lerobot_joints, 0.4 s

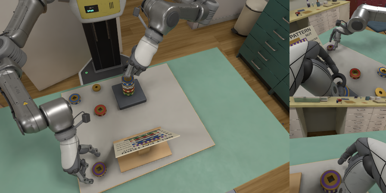R joints 73 44 -57 53 -117 49 -114, 887 -209 868, 24 44 -86, 87 -49 -1, 49, tips 11 6 134, 16 96 135, 7 47 80, -11 43 71. L joints 72 47 -45 113 81 -67 59, 623 -4 1012, -25 -42 -87, -87 49 1, 19, tips 15 -24 122, 18 -71 123, 7 -47 72, -11 -45 64. Torso joints 580. Base. Camera 1077 -111 1561, -49 20 -84, 34 94 3
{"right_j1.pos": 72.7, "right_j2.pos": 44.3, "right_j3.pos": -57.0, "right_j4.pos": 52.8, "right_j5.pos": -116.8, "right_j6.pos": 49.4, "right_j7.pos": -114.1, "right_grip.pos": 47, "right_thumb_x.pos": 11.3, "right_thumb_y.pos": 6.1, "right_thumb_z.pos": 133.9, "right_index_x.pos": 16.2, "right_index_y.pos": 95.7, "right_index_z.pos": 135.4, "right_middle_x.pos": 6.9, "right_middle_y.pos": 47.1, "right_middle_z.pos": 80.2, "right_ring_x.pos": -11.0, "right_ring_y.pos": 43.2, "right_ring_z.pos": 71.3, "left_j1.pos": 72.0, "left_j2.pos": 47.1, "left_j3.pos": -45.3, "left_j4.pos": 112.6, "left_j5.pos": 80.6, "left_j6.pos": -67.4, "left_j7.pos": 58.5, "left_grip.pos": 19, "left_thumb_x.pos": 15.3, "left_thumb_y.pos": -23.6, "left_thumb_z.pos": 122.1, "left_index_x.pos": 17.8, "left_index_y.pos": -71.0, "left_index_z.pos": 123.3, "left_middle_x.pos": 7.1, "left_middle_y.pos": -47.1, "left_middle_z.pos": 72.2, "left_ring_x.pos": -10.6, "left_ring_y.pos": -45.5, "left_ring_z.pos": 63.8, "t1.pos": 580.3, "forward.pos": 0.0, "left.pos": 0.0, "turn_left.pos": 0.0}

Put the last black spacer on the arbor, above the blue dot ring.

{"right_j1.pos": 72.7, "right_j2.pos": 44.3, "right_j3.pos": -57.0, "right_j4.pos": 52.8, "right_j5.pos": -116.8, "right_j6.pos": 49.4, "right_j7.pos": -114.1, "right_grip.pos": 47, "right_thumb_x.pos": 11.5, "right_thumb_y.pos": 5.9, "right_thumb_z.pos": 133.8, "right_index_x.pos": 16.3, "right_index_y.pos": 95.6, "right_index_z.pos": 135.4, "right_middle_x.pos": 6.9, "right_middle_y.pos": 47.2, "right_middle_z.pos": 79.9, "right_ring_x.pos": -11.0, "right_ring_y.pos": 43.9, "right_ring_z.pos": 70.8, "left_j1.pos": 69.9, "left_j2.pos": 46.7, "left_j3.pos": -46.3, "left_j4.pos": 113.4, "left_j5.pos": 78.4, "left_j6.pos": -66.2, "left_j7.pos": 58.6, "left_grip.pos": 5, "left_thumb_x.pos": 14.3, "left_thumb_y.pos": -27.6, "left_thumb_z.pos": 121.1, "left_index_x.pos": 18.1, "left_index_y.pos": -67.1, "left_index_z.pos": 122.0, "left_middle_x.pos": 7.0, "left_middle_y.pos": -47.1, "left_middle_z.pos": 72.3, "left_ring_x.pos": -10.6, "left_ring_y.pos": -45.5, "left_ring_z.pos": 63.9, "t1.pos": 580.3, "forward.pos": 0.0, "left.pos": 0.0, "turn_left.pos": 0.0}
